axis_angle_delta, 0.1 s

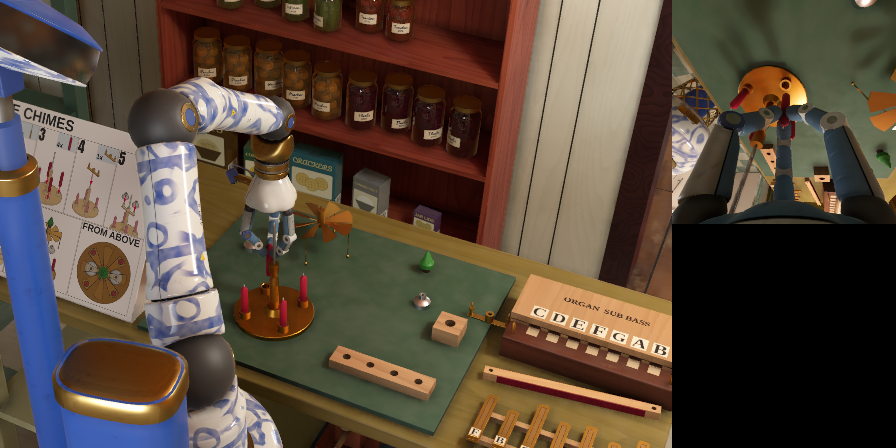R 509 17 119, -13 -1 -99, 57 -82 -6, 6, tips 0 -11 145, 10 5 145, -10 5 145. Base. Camera -922 -375 1246, 80 15 -59, 21 -98 4

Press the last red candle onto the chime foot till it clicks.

position: -0.4 0.6 -1.3; rotation: 0.23 -0.14 0.96 1.4; gripper: 0.4; thumb: 0.0 1.6 -1.0; index: -2.1 -1.2 -1.5; middle: 2.1 -1.2 -1.5
base: 0.0 0.0 0.0
